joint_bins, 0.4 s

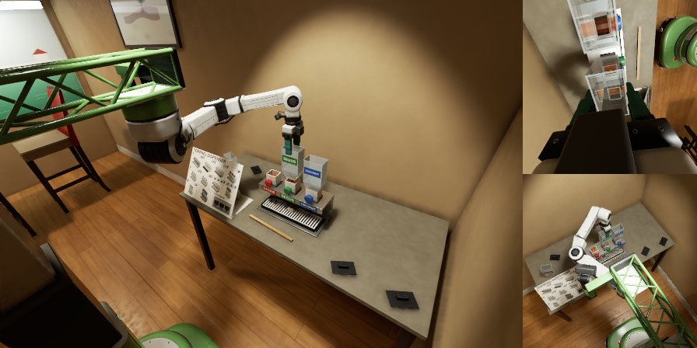R joints -29 85 81 87 -85 -99 32, 826 -143 392, 0 1 -100, -100 -1 0, 55. Torso joints 597. Base. Camera 33 -642 890, 62 55 -55, 62 -78 -8

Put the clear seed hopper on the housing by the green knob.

128 130 130 128 126 130 128 123 126 128 128 128
